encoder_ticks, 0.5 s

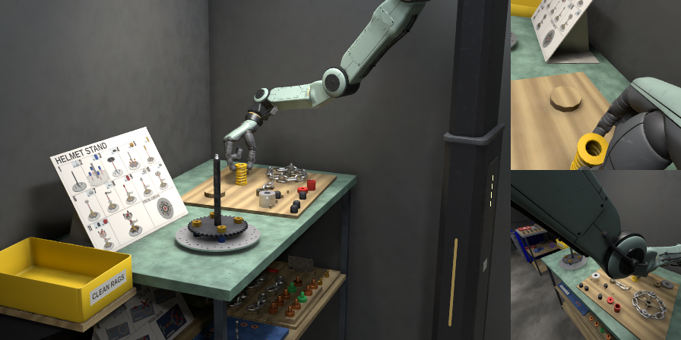R joints 13 34 45 44 -79 -64, 660 32 77, -24 24 -94, 65 76 3, 23, tips 20 27 149, 20 86 150, 8 52 89, -13 48 80. Torso joints 837. Camera -607 2163 763, 48 -84 -27, -87 -49 0
2193,2432,2564,2546,1146,1317,23,20,27,149,20,86,150,8,52,89,-13,48,80,837

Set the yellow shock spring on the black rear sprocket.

2194,2438,2531,2549,1167,1296,2,21,43,145,22,68,147,8,52,86,-13,49,76,837
